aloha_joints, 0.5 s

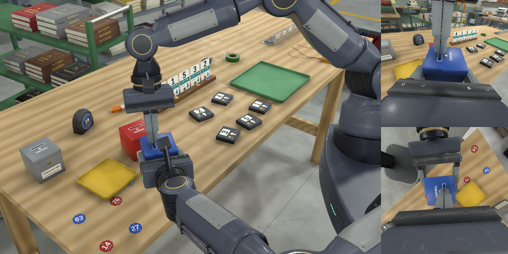R joints -19 57 -12 55 6 74 81, 601 -43 170, -9 25 -96, 94 34 0, 0. L joints 35 79 57 89 2 16 82, 587 -41 119, 33 -91 -26, -94 -34 0, 80. Torso joints 525. Camera 454 663 700, 6 -82 -57, -100 -8 0
[0.607, 1.383, 0.991, 1.560, 0.040, 0.278, 1.436, 0.73, -0.332, 1.001, -0.215, 0.958, 0.109, 1.299, 1.410, 0.00, 0.525]

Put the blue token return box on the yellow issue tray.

[0.608, 1.384, 0.993, 1.560, 0.041, 0.278, 1.435, 0.65, -0.329, 1.006, -0.215, 0.959, 0.109, 1.295, 1.408, 0.16, 0.525]
